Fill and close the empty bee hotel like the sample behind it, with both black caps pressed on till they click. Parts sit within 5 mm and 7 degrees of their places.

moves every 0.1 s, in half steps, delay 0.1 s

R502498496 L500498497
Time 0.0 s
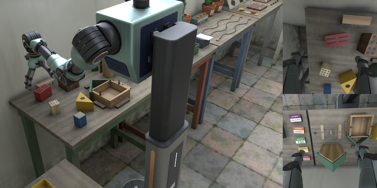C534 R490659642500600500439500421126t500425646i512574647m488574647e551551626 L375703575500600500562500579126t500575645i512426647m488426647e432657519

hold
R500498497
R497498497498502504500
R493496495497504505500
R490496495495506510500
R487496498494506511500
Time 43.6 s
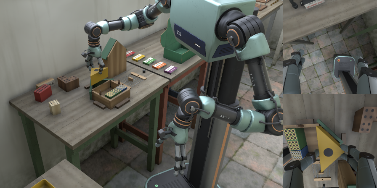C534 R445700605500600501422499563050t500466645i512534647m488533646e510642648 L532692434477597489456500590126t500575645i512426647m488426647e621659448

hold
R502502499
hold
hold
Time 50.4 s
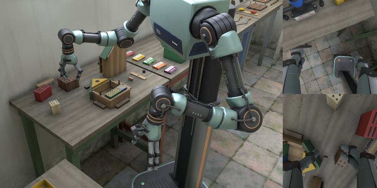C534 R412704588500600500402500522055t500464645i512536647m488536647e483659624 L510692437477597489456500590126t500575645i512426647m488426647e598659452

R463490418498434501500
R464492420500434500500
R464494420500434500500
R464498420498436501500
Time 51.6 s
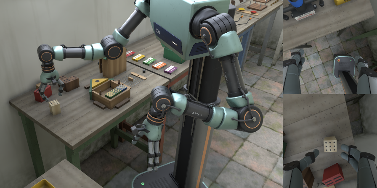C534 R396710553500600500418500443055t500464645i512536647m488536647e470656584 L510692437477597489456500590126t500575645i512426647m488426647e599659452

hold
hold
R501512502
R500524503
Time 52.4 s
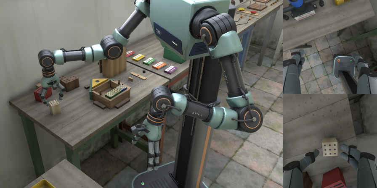C534 R396718553500600500418500443055t500464645i512536647m488536647e470656583 L510692437477597489456500590126t500575645i512426647m488426647e599659452

R501512502t500505500i500489500m500490500
R501506502i500490500m500490500
Rt500505500i500495500m500495500
Rt500505500i500497500m500496500
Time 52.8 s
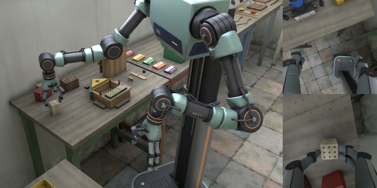C534 R396721553500600500418500443043t500468645i512528647m488528647e470656583 L510692437477597489456500590126t500575645i512426647m488426647e599659452

R503498500t500506499i500495499m500496499
Rt500517495i500485496m500486496
Rt500527490i500477493m500478493
Rt500526490i500479493
R501494502t500524492i500480494m500480494
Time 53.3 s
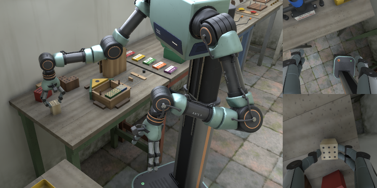C534 R396721553500600500418500443038t500471645i512526647m488526646e470656583 L510692437477597489456500590126t500575645i512426647m488426647e599659452

R503476503t500522493i500482495m500482495
R503454503t500521494m500483496
R507430508500498500500t500520494i500483495
R513416518t500519494i500484495m500484495
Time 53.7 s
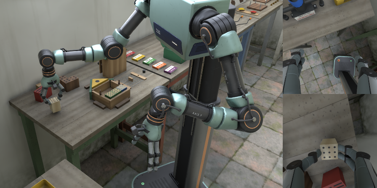C534 R396715553500600500418500443038t500471645i512526647m488526647e470656583 L510692437477597489456500590126t500575645i512426647m488426647e599659452

R531424545500494500500t500518495m500485496
R549446571502490499500i500485496m500486496
R566468594502488499500t500517495i500486496
R574484603499486498500
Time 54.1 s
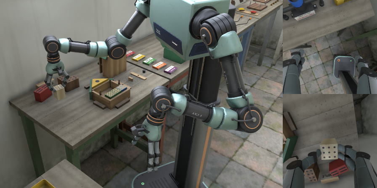C534 R403701564500600501421500439038t500470645i512526647m488526647e474660592 L510692437477597489456500590126t500575645i512426647m488426647e599659452

R587494594499486498500m500487496
R601498582500486500500
R613498563502486499500
R619498548500486497500t500516495
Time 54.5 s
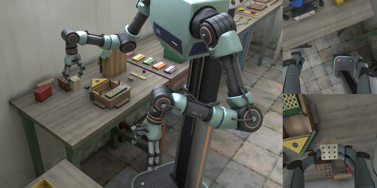C534 R422700582499600500428499431038t500470645i512526647m488526647e487663618 L510692438477597489456500590126t500575645i512426647m488426647e599659452

R622498534499486498500
R625500524499486498500
R621500517499490498500
R611498512502494499500t500518495m500486496
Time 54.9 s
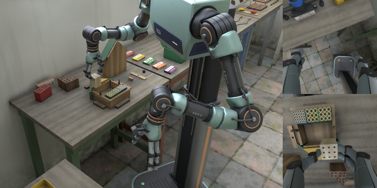C534 R448700589499600500435500424038t500470645i512526647m488526646e502657642 L510692437477597489456500590126t500575645i512426647m488426647e598659452

R587498506502496499500
R557500501
R527504500499500498500
R510506499
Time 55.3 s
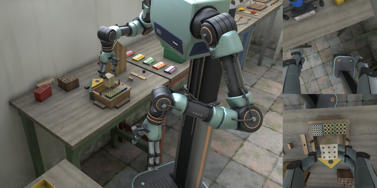C534 R464700590500600501437500422038t500470645i512526647m488526646e512651651 L510692437477597489456500590126t500575645i512426647m488426647e598660452

R501506502
R501504502
R501502502
hold
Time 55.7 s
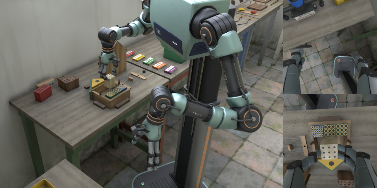C534 R464701590500600500437500422038t500470645i512526647m488526646e513651652 L510692437477597489456500590126t500575645i512426647m488426647e598660452

hold
R499498498
R497498497498500501500
R499502498
R501506502
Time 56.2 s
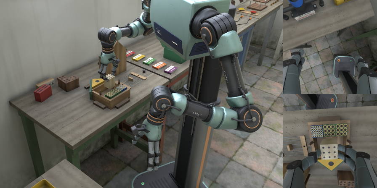C534 R464701589500600500437500422038t500470645i512526647m488526646e514651651 L510692437477597489456500590126t500575645i512426647m488426647e598660452

R503508500
R503508500
R504508499
R504508499
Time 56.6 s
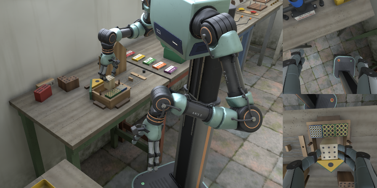C534 R464703589500600500437499422038t500470645i512526647m488526646e515653650 L510692437477597489456500590126t500575645i512426647m488426647e598659452

R506506498
R506506498
R504508499
R503512500
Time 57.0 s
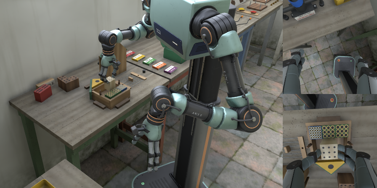C534 R464705589500600500437499422038t500470645i512526647m488526646e518655648 L510692437477597489456500590126t500575645i512426647m488426647e598659452

R503518500
R501526502
R503534500
R503540500
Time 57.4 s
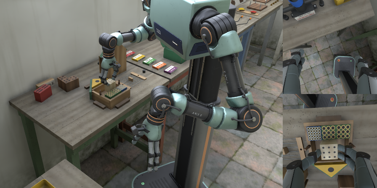C534 R465709589500600500437500422038t500470645i512526647m488526646e521657645 L510692437477597489456500590126t500575645i512426647m488426647e598659452

R503538500
R501530502
R501518502
R501510502
